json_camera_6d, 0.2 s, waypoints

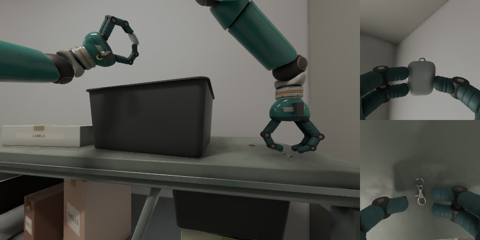R 305 89 343, 0 100 -1, 98 0 -22, 27, tips 0 -23 129, 12 21 130, -12 21 130. L -151 -269 399, 73 -59 35, 12 61 78, 29, tips 0 25 130, 12 -21 130, -12 -21 130. Camera 100, 0 -100 1
{"right": {"position": [0.305, 0.089, 0.343], "rotation": [0.218, 0.010, 0.976, 0.976, 0.001, -0.218], "gripper": 0.027, "thumb": [0.000, -0.023, 0.129], "index": [0.012, 0.021, 0.130], "middle": [-0.012, 0.021, 0.130]}, "left": {"position": [-0.151, -0.269, 0.399], "rotation": [0.674, 0.530, -0.515, 0.118, 0.610, 0.783], "gripper": 0.029, "thumb": [0.000, 0.025, 0.130], "index": [0.012, -0.021, 0.130], "middle": [-0.012, -0.021, 0.130]}}

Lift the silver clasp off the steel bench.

{"right": {"position": [0.303, 0.101, 0.335], "rotation": [0.203, 0.009, 0.979, 0.979, 0.001, -0.203], "gripper": 0.025, "thumb": [0.000, -0.022, 0.129], "index": [0.012, 0.021, 0.130], "middle": [-0.012, 0.020, 0.130]}, "left": {"position": [-0.151, -0.269, 0.399], "rotation": [0.674, 0.530, -0.515, 0.118, 0.611, 0.783], "gripper": 0.014, "thumb": [0.000, 0.013, 0.123], "index": [0.012, -0.014, 0.128], "middle": [-0.012, -0.014, 0.128]}}
